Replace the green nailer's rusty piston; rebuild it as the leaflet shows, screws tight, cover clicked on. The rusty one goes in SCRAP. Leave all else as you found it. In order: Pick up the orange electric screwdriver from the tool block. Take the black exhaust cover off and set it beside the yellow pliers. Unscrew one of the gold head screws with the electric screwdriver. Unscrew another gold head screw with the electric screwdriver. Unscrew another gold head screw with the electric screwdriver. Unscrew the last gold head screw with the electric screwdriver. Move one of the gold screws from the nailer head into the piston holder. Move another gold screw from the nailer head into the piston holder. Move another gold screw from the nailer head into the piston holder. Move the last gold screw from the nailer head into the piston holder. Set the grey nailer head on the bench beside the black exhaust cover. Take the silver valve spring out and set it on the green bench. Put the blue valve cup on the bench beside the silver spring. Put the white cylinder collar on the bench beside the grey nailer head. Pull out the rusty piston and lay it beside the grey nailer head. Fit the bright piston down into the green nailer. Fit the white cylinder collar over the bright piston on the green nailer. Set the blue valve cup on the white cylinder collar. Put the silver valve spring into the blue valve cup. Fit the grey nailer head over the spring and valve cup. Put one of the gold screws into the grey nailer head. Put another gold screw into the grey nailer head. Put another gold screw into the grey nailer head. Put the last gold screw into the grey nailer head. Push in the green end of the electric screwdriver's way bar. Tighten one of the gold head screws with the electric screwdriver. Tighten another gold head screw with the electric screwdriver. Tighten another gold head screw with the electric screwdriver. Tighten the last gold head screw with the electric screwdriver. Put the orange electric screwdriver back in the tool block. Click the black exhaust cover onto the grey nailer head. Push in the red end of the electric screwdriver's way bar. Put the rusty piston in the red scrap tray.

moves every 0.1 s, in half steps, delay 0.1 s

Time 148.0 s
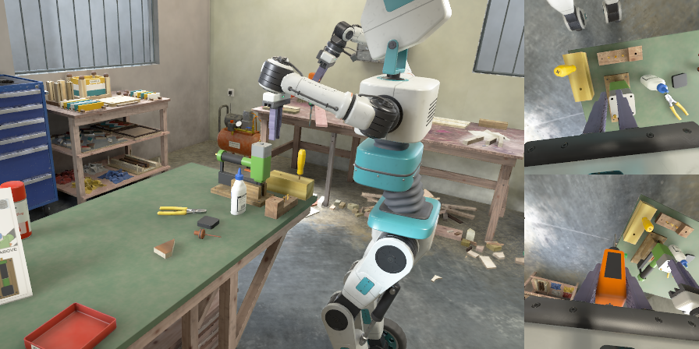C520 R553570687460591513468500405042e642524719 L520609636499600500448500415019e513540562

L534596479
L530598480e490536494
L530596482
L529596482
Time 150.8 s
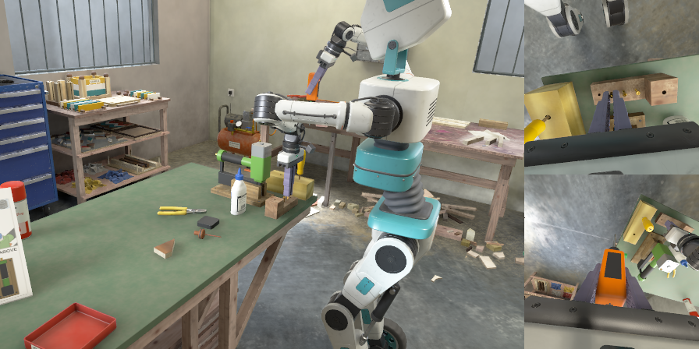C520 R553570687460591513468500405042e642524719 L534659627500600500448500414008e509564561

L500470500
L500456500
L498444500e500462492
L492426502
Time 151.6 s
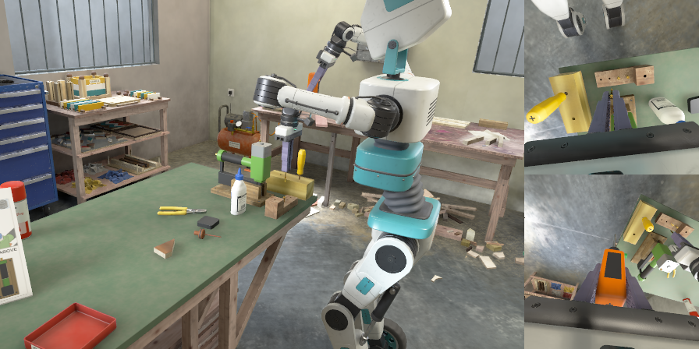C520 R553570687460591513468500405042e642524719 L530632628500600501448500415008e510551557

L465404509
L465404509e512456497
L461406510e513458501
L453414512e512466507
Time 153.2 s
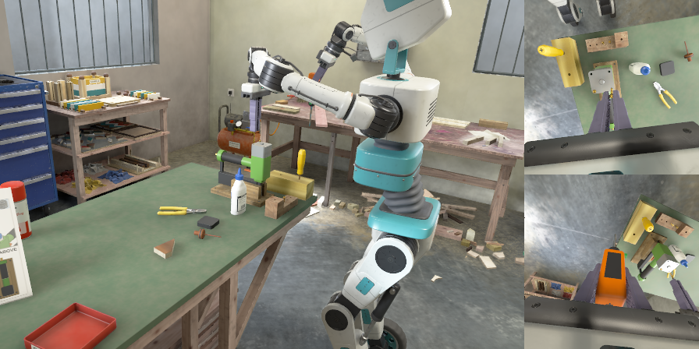C520 R553570687460591513468500405042e642524719 L499601635500600500448500415008e513540562

hold
hold
hold
L500518500
L500538500
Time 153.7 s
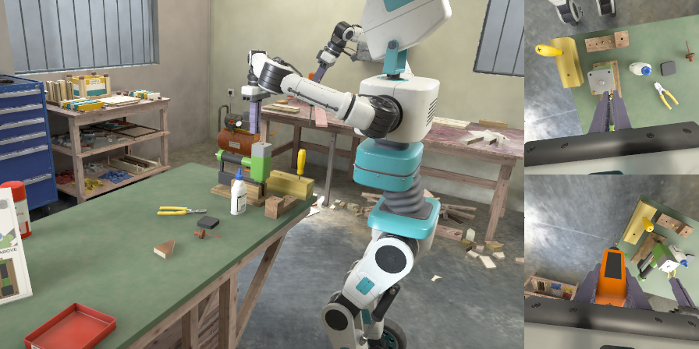C520 R553570687460591513468500405042e642524719 L499602635500600500448500414008e513541562

L500546500
L500542500500500500511
L500526500
hold
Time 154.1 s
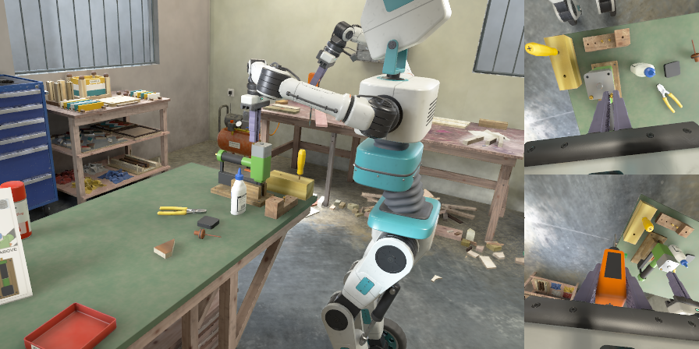C520 R553570687460591513468500405042e642524719 L499611636500600500448500414008e512545561

hold
hold
hold
L500498500
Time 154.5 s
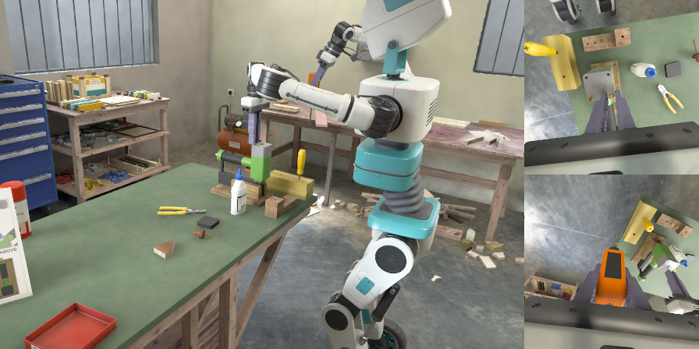C520 R553570687460591513468500405042e642524719 L499612635500600500448500414019e512545561

L500488500
L503474497
L526462487e504472484
L552462476
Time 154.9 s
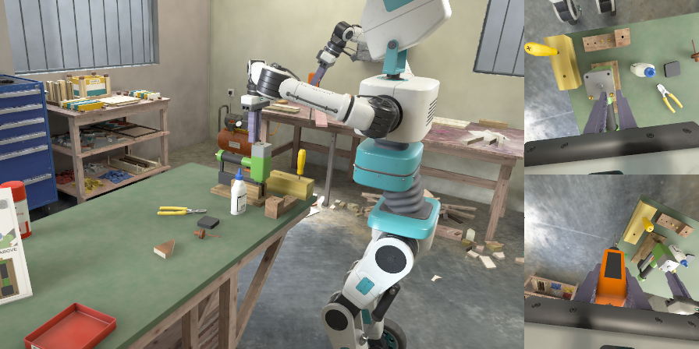C520 R553570687460591513468500405042e642524719 L499610635500600500448500414019e512544561

L570488466
L577522462
L562558470
L546584478
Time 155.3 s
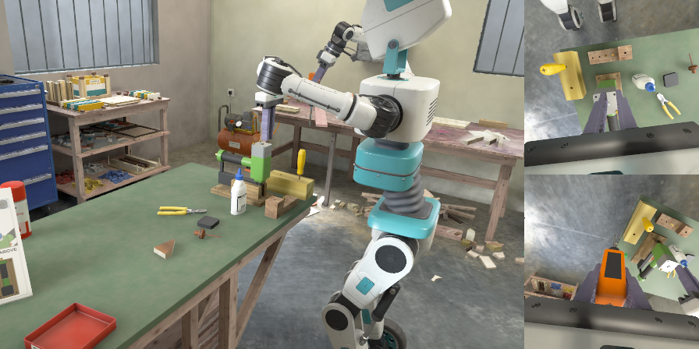C520 R553570687460591513468500405042e642524719 L514607629499600500448500414019e512540553

L537596482e491536496
L533598483e492536502
L531596484e493540504
L529596484e493544506
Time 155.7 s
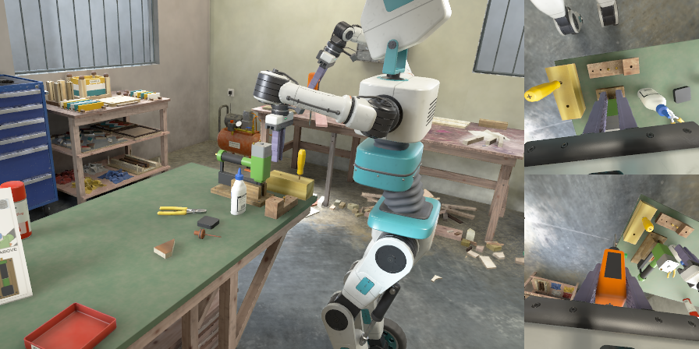C520 R553570687460591513468500405042e642524719 L522627625500600500448500414019e510548552

L530596486e496542507
L530590486e496546507
L522572490e498536509
L511550495e501524510
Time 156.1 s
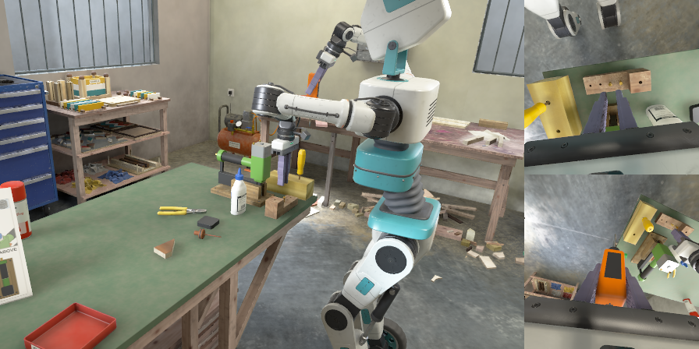C520 R553570687460591513468500405042e642524719 L529648621500600500448500414019e508558553

L503526497
hold
L502500500
hold
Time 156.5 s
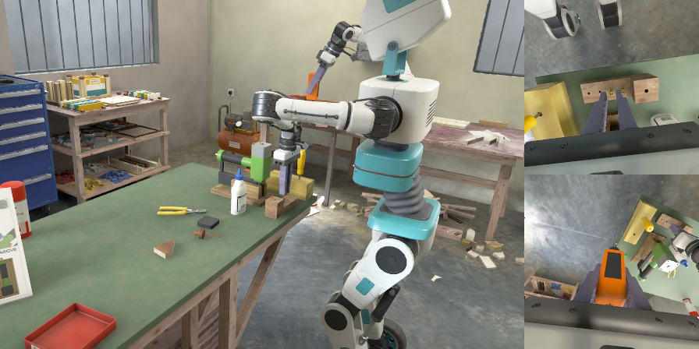C520 R553570687460591513468500405042e642524718 L530655621500600500448500414019e508561554

L500500500
hold
L500508500
L500522500
L500526500500500500497
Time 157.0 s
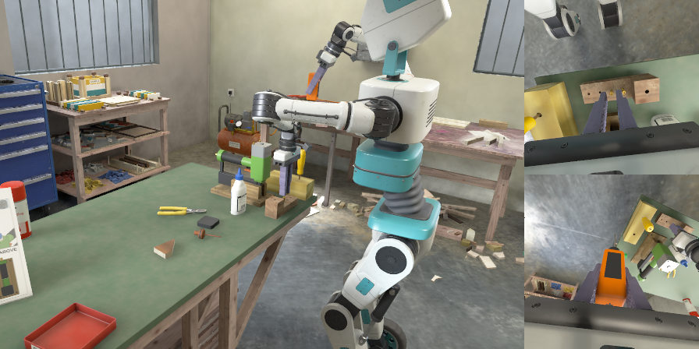C520 R553570687460591513468500405042e642524718 L531657621500600500448500414019e508562554

hold
hold
hold
L502500500500500500497
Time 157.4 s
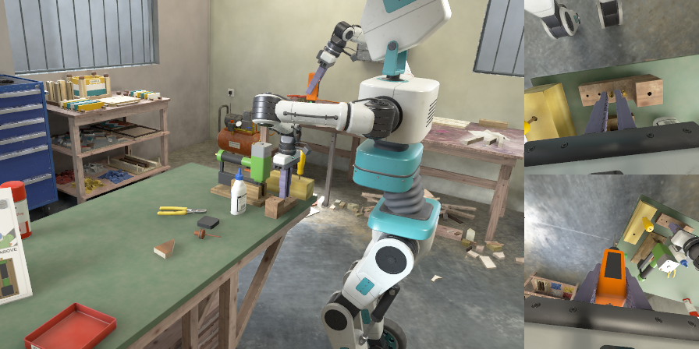C520 R553570687460591513468500405042e642524718 L531659621500600500448500414016e508564555

hold
L500500500500500500497
hold
L500500498500500500497
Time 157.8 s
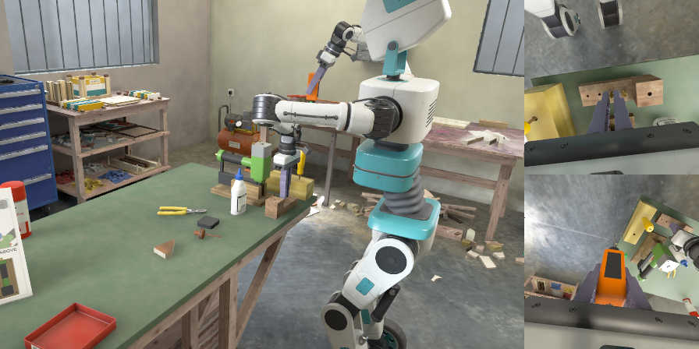C520 R553570687460591513468500405042e642524718 L531659621500600500448500414009e508564555

hold
L500500500
hold
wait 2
L500486500
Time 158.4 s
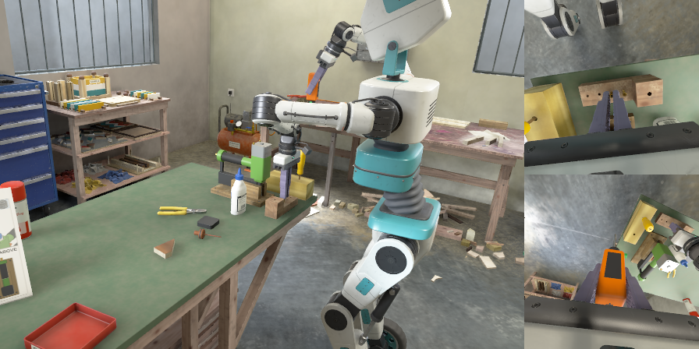C520 R553570687460591513468500405042e642524718 L531659621500600500448500414007e508564555

L500470500
L500456500
L500444500
L497424503
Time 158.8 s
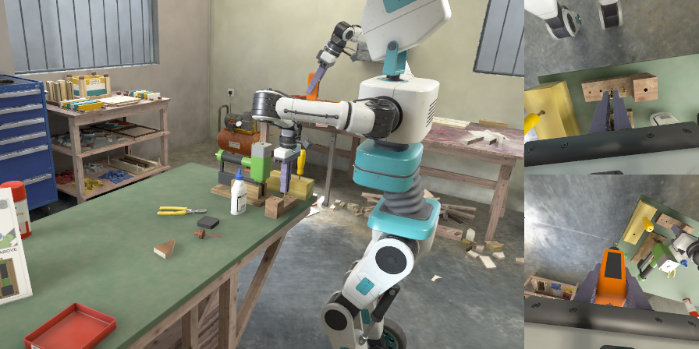C520 R553570687460591513468500405042e642524718 L531652621500600500448500414007e508561554

L492406508
L487400516
L481402523e508450508
L476404529
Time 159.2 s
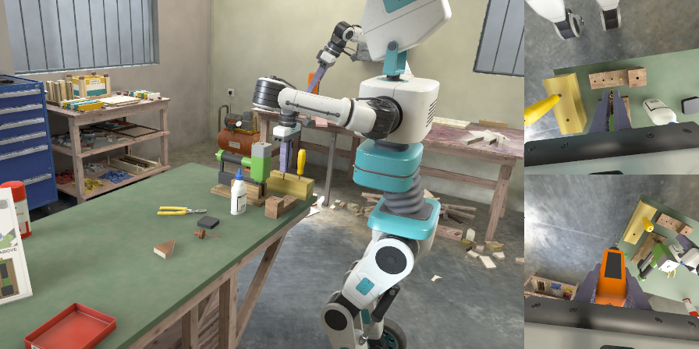C520 R553570687460591513468500405042e642524718 L528632623500600500448500414007e509551552

L473404532
L473404532
L473404534
L470412537
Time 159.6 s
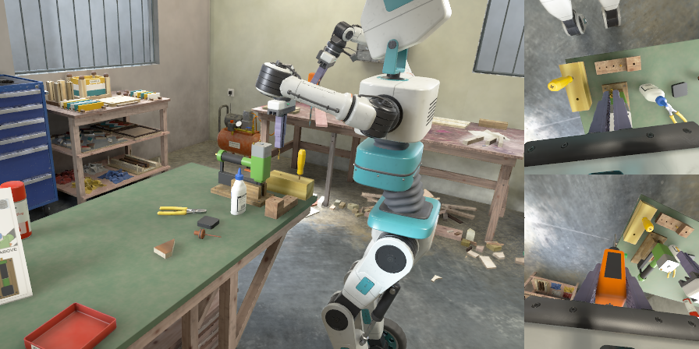C520 R553570687460591513468500405042e642524719 L522610630500600500448500414007e511542555

L466426538
L470464535
L476500527e509494527
L487512514e503500514
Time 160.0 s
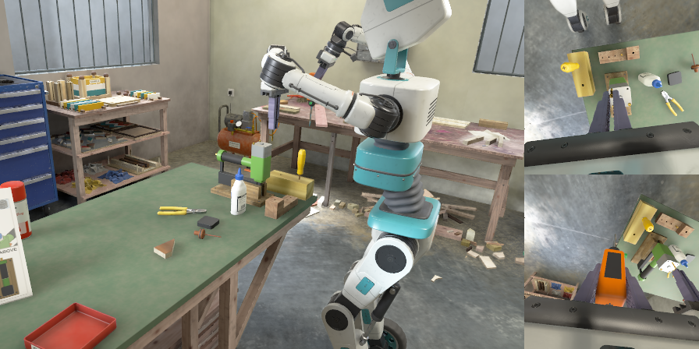C520 R553570687460591513468500405042e642523719 L516598638501600500448500414007e514537562

L497504505500500502500
L500500500
hold
L500502500
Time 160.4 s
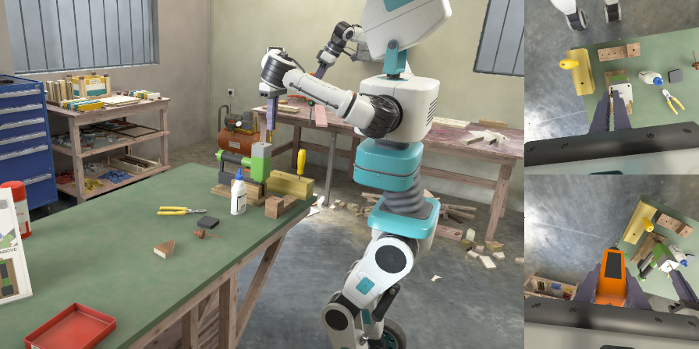C520 R553570687460591513468500405042e642524719 L515599639500600500448500415007e515537564

L500512500
L500522500
L500516500
L500506500
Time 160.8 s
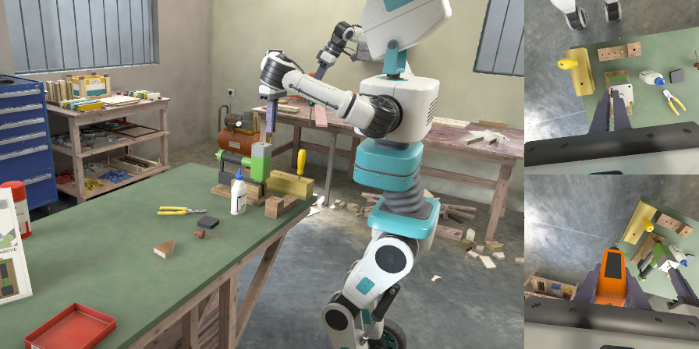C520 R553570687460591513468500405042e642524719 L515602639500600500448500415007e514538564

hold
hold
L500520500
L500538498
L500546498
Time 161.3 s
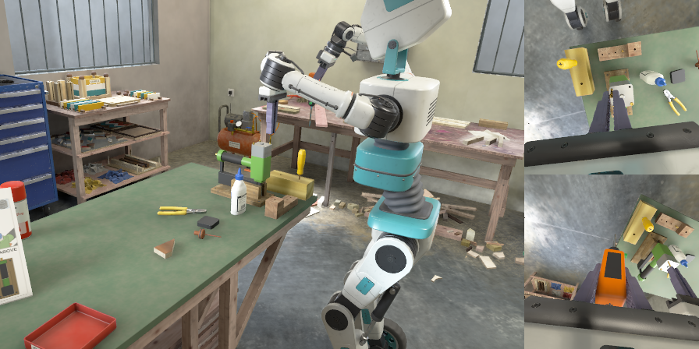C520 R553570687460591513468500405042e642524719 L515604639500600500448500415007e514539564

L500542500500500500511
L500526500
hold
hold
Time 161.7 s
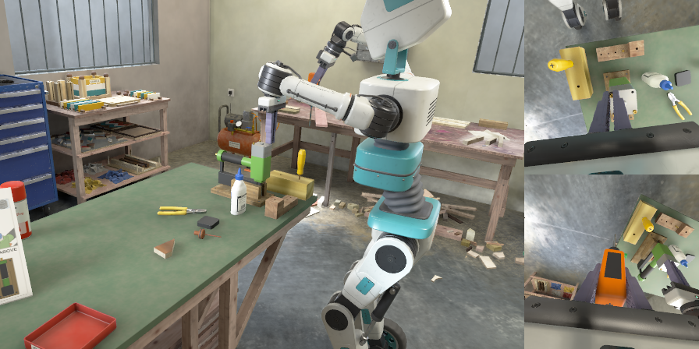C520 R553570687460591513468500405042e642524719 L515612639500600500448500415007e513543564

hold
hold
L500498500
L500486500
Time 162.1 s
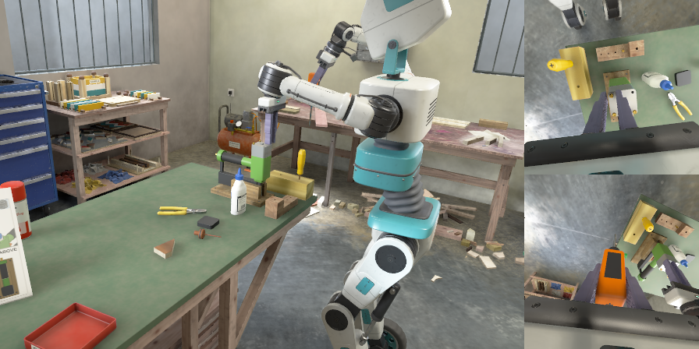C520 R553570687460591513468500405042e642524719 L515612639500600500448500415018e513543564

L503474495500500500496
L512468476
L522476455
L524522450
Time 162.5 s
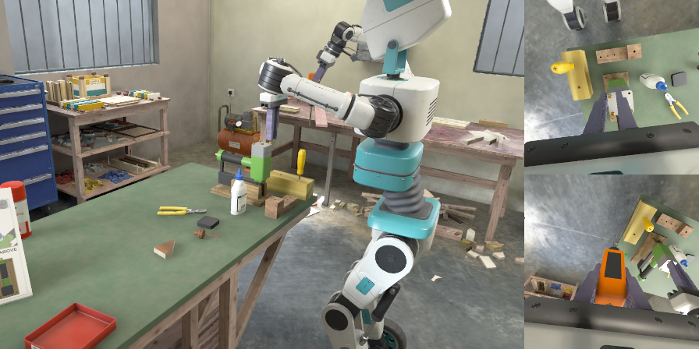C520 R553570687460591513468500405042e642524719 L516607636500600500448500415018e513541562

L522574455e488522460
L521598460
L519598462
L519598462
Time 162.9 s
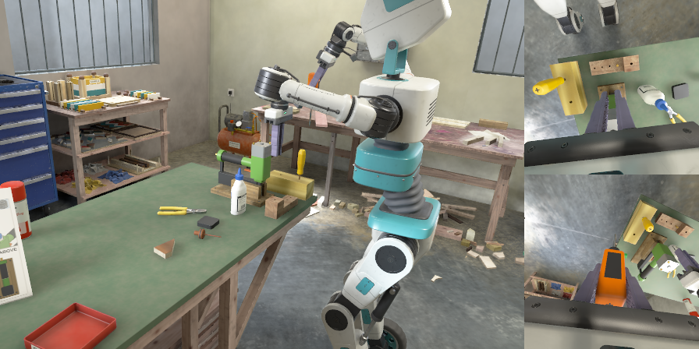C520 R553570687460591513468500405042e642524719 L521623626500600500448500415014e511545553

L519598462
L519598462
L518594464
L512576474e497532488
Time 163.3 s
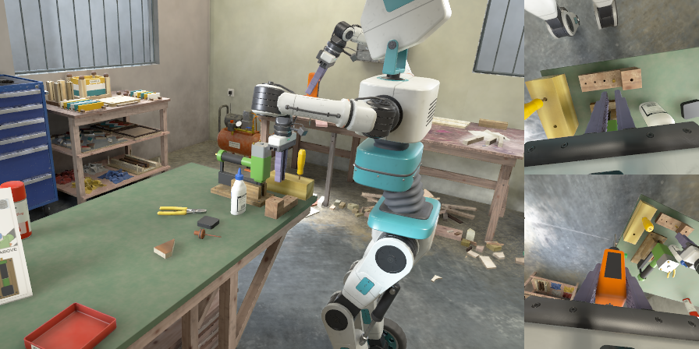C520 R553570687460591513468500405042e642524719 L525645618500600500448500414014e508555548

Re500498500 L508554483e499520496
L504526493
hold
hold
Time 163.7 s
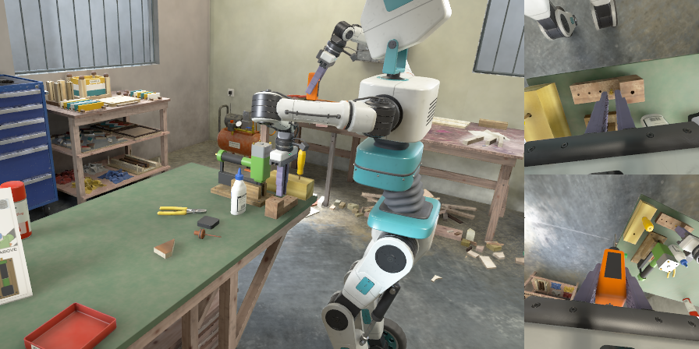C520 R553570687460591513468500405042e642523719 L527654615500600500448500415014e508561547

hold
hold
hold
L500520500
L500536500500500500497
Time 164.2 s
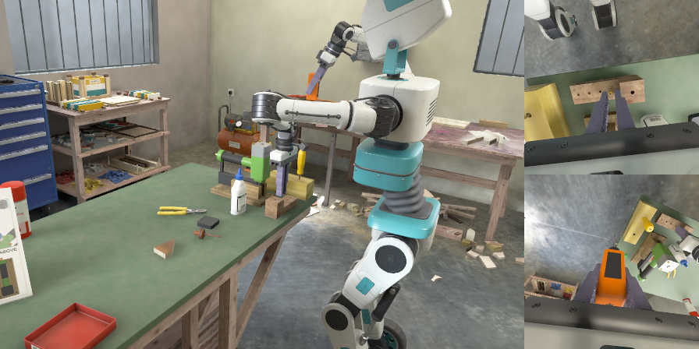C520 R553570687460591513468500405042e642524719 L527655615500600500448500415014e508561547

L502526500
L500508500
L500500500500500500497
hold
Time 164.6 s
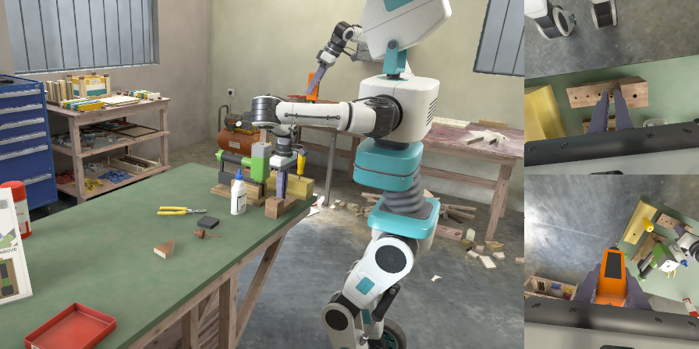C520 R553570687460591513468500405042e642524719 L527659615500600500448500415008e508564548

L500500500500500500497
hold
hold
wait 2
L500486500
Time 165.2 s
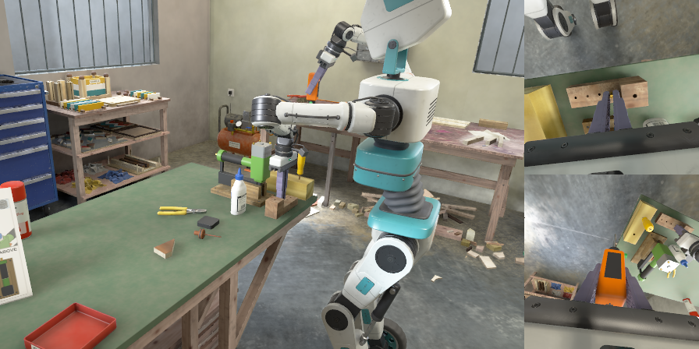C520 R553570687460591513468500405042e642524719 L527659615500600500448500415008e508564548

L500470500
L500456500
L500444500
L493426504
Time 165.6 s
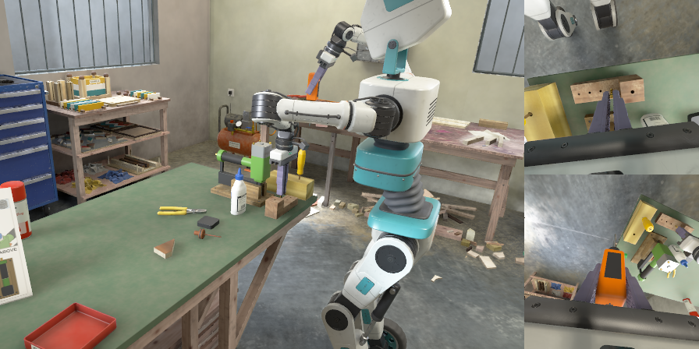C520 R553570687460591513468500405042e642524719 L527652615500600500448500415008e508561547

L486410512
L480402518500500500500e506450500
L474402521e508448500
L472404521
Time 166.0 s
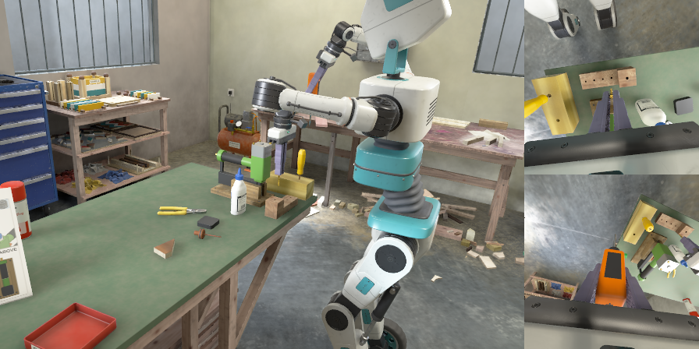C520 R553570687460591513468500405042e642523719 L523632618500600500448500414008e509551545

L473404523
L473402523
L473404523
L468410527
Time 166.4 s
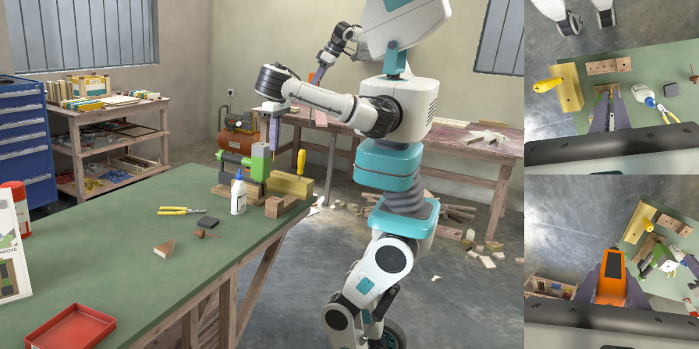C520 R553570687460591513468500405042e642524719 L517610623500600500448500415008e511542547

L464424530
L468464527e509482527
L474500521
L484510510
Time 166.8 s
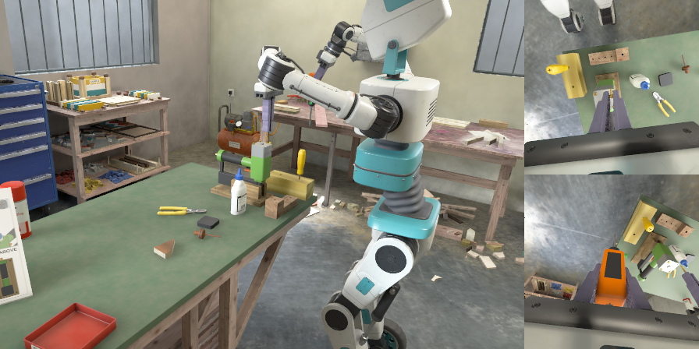C520 R553570687460591514468500405042e642524719 L510598629500600500448500415008e513536553

hold
L500502500
L500500500
L500502500
L500512500
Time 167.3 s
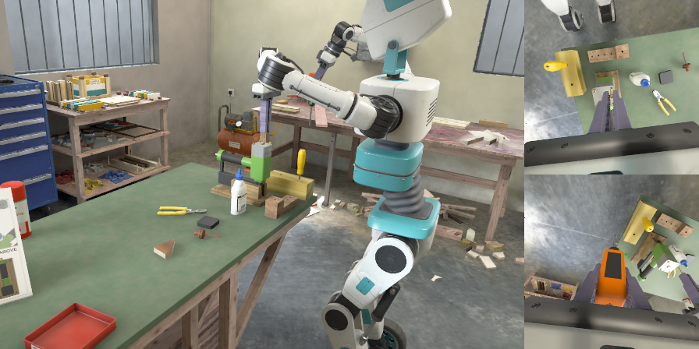C520 R553570687460591513468500405042e642524719 L509599630500600500448500415008e513537555

L500522498
L500516498
hold
L500500500
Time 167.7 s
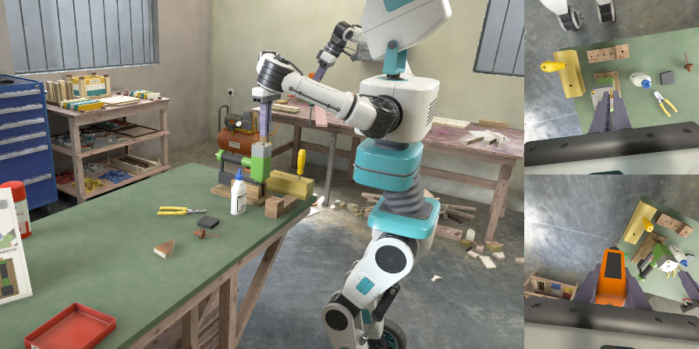C520 R553570687460591513468500405042e642524719 L509602629500600500448500415008e513538555

hold
R497498497 L500502500
R485498481 L500518500
R470496462 L500536500
R450496441 L500546500
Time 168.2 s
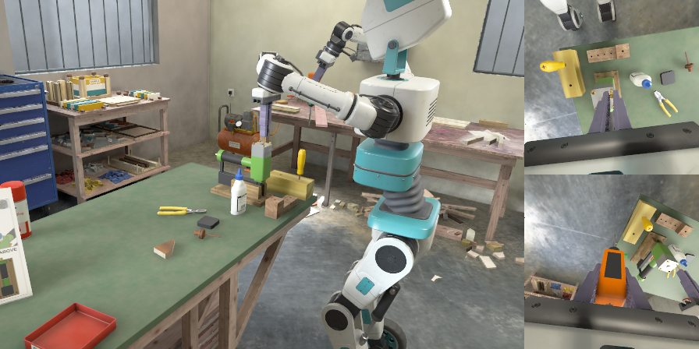C520 R552570686460591513468500405042e640523718 L509604630500600500448500415008e512539555

R436498426e421456456 L500542500500500500511
R430498419e416456445 L500526500
R429496417e417466441
R431498416e418476438
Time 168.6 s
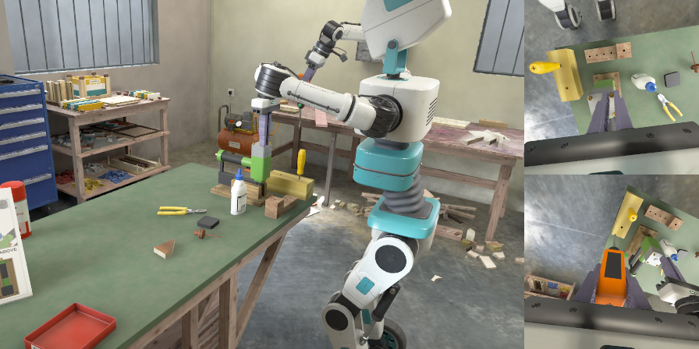C520 R539570671461591514468500405042e624514709 L509612630500600500448500414019e511543555

R432498420e424482437
R444496436e441490445
R461496454e459496461
R481496476e480498480
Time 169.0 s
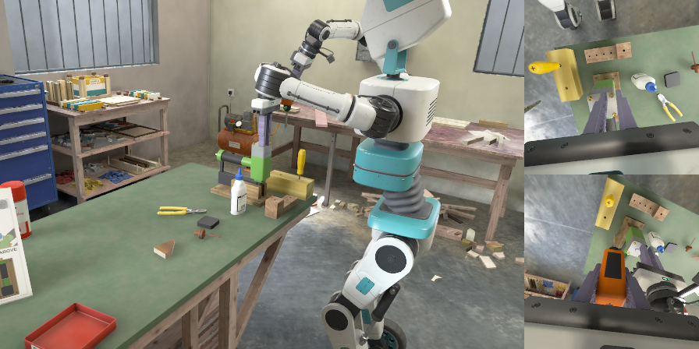C520 R525570654461591514467500405042e607510695 L509612630500600500448500414019e511543555

hold
L500488500
L502474500502500500540
R500498500 L506458499509498496540
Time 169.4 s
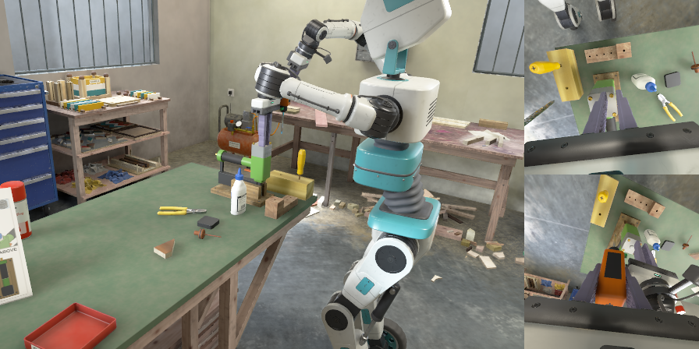C520 R522570650460591513468500405042e605510692 L509611630500600500448500414019e511543555

L510450498516496492540
L512458499522494490540
L514472498526492487540
L514480498529492484529e499514430
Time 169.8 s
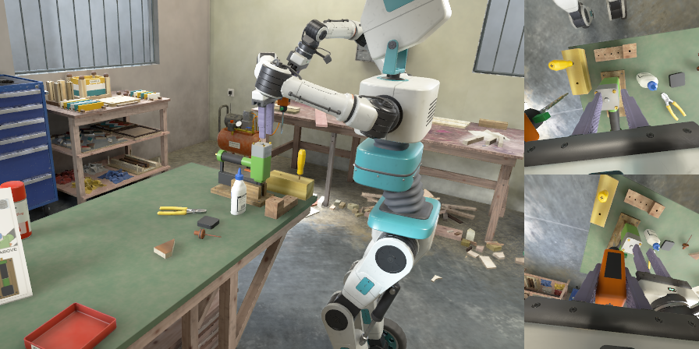C520 R522570650460591513468500405042e604510692 L510602629505599512451512414051e511541547

L514480498529492484500
L516478496530492486500
L516478496530492486500
L514478497529492484500
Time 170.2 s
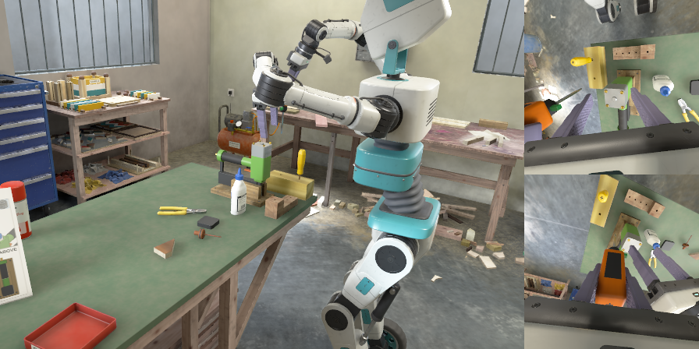C520 R522570651460591513468500405042e604510692 L514597629513593534459536416080e511545532

L514478498527492485500
L514478498528492487500
L514476497530492486500
L511478495526492487500
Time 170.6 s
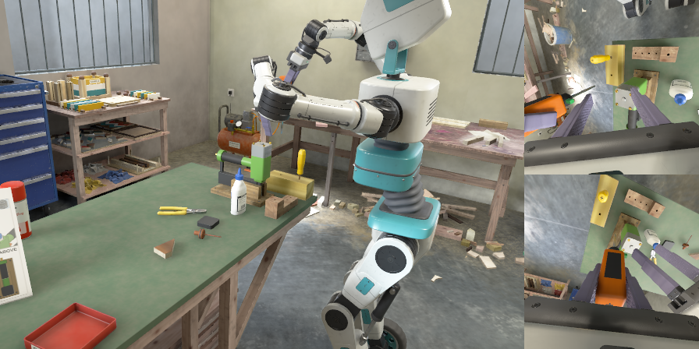C520 R522570651460591513468500405042e604510692 L517592629520582554469558424080e514552519

L508484498520494491500
L509490510511498493500
L509496520
L508500525500500500500
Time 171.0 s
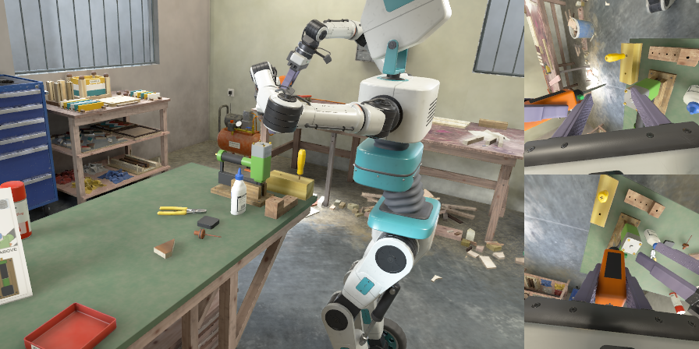C520 R522570650460591513468500405042e604510692 L519588629523571567477571433080e517556511

L508502523
L509500520
L509500518e494490518
L505500513
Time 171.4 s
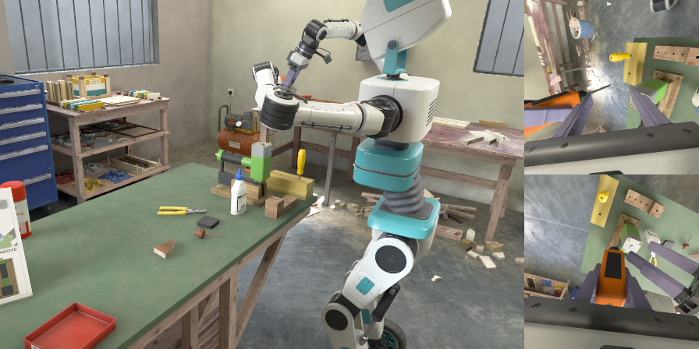C520 R522570651460591514468500405042e604510692 L521588634523571567477571433080e515555515

hold
hold
hold
L493500479
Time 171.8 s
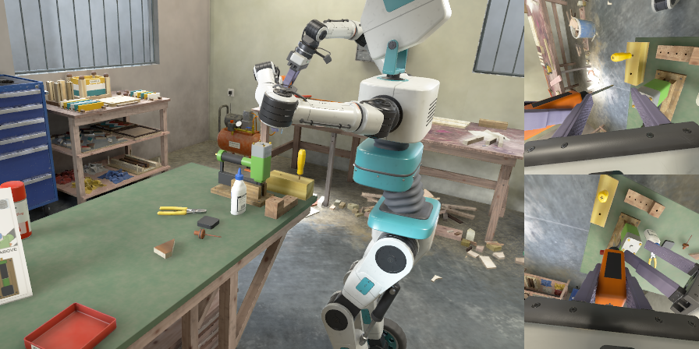C520 R522570650460591513468500405042e604510692 L521589635523571567477571433080e514554517

L486500460
L475508449496500501500
L463522443490502502500
L446542442485502506500
